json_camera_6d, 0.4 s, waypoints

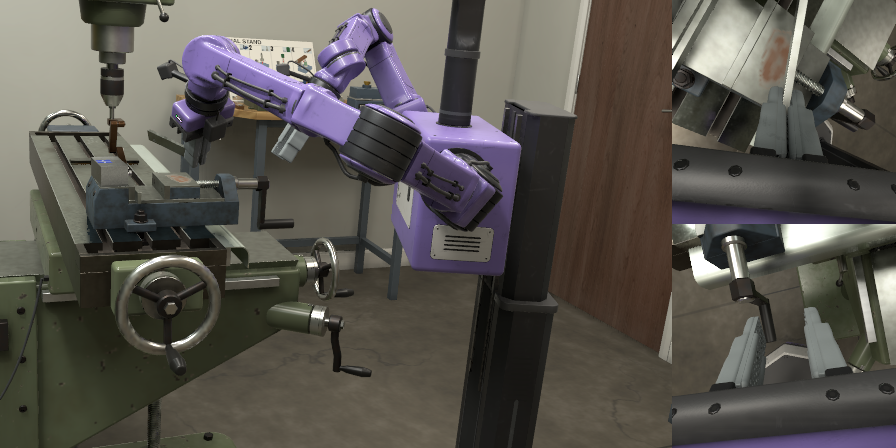R -101 -138 1598, -54 84 -2, -36 -21 91, 37. L -243 -117 1431, -25 65 72, 73 -36 58, 6. Base. Camera 1364, 8 -96 -27
{"right": {"position": [-0.101, -0.138, 1.598], "rotation": [-0.761, -0.495, -0.418, -0.365, -0.206, 0.908], "gripper": 0.037}, "left": {"position": [-0.243, -0.117, 1.431], "rotation": [-0.636, -0.671, 0.383, 0.731, -0.363, 0.578], "gripper": 0.006}, "base": [0.000, 0.000, 0.000]}

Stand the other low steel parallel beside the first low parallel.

{"right": {"position": [-0.067, -0.054, 1.590], "rotation": [-0.744, -0.460, -0.485, -0.400, -0.275, 0.875], "gripper": 0.042}, "left": {"position": [-0.276, -0.101, 1.397], "rotation": [-0.361, -0.665, 0.654, 0.902, -0.071, 0.426], "gripper": 0.000}, "base": [0.000, 0.000, 0.000]}
